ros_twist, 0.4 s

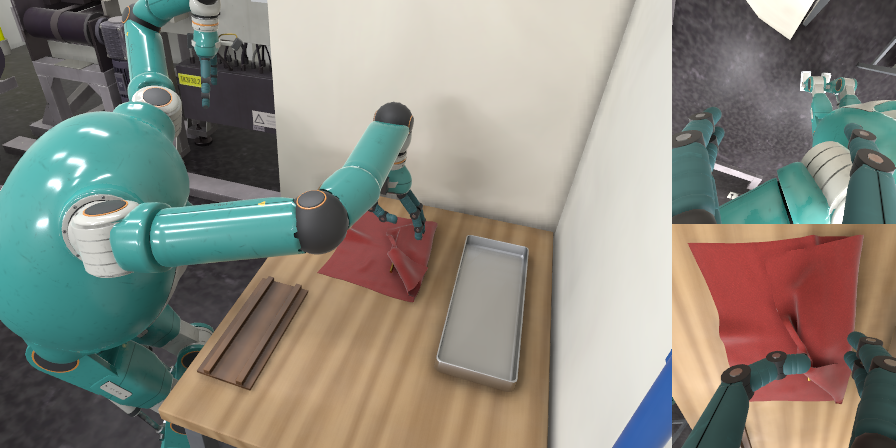R 571 -62 942, 1 -1 -100, 87 -50 1, 42, tips 0 15 124, 12 74 145, -12 74 145. L 197 328 1099, -11 -1 -99, 0 -100 1, 126, tips 0 75 145, 12 -74 147, -12 -74 147. Base. Camera 340 -891 1583, 12 79 -60, 99 -14 1

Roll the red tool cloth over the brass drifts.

right_twist: {linear: {x: 0.100, y: -0.063, z: -0.014}, angular: {x: -0.23, y: -0.37, z: 0.00}}
right_gripper: {position: 0.053}
right_thumb: {thumb_x: 0.000, thumb_y: 0.000, thumb_z: 0.012}
right_index: {index_x: 0.000, index_y: 0.016, index_z: -0.005}
right_middle: {middle_x: 0.000, middle_y: 0.017, middle_z: -0.007}
left_twist: {linear: {x: 0.000, y: 0.000, z: 0.000}, angular: {x: 0.00, y: 0.00, z: 0.00}}
left_gripper: {position: 0.126}
left_thumb: {thumb_x: 0.000, thumb_y: 0.000, thumb_z: 0.000}
left_index: {index_x: 0.000, index_y: 0.000, index_z: 0.000}
left_middle: {middle_x: 0.000, middle_y: 0.000, middle_z: 0.000}
cmd_vel: {linear: {x: 0.000, y: 0.000}, angular: {z: 0.000}}
